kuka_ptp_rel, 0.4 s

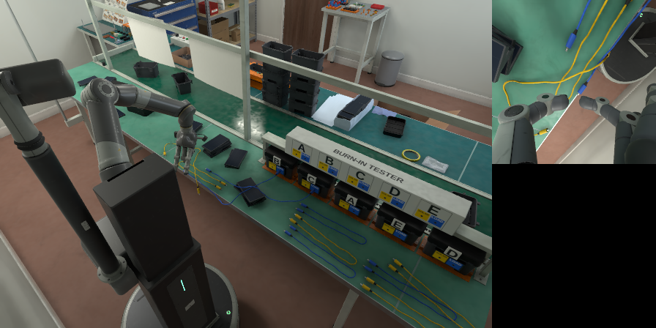R joints 19 49 -54 106 -111 -68 -20, 330 -437 833, 1 9 -100, -51 86 7, 16, tips 0 -21 158, 30 125 157, 0 19 160, -30 119 162. Torso joints 705. Base. Camera -714 204 1868, 52 -53 -68, -73 -68 -3

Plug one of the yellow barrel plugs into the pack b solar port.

PTP_REL {A1 1.64, A2 0.79, A3 -1.01, A4 -0.98, A5 5.65, A6 -0.31, A7 24.67}
GRIP(16.3)
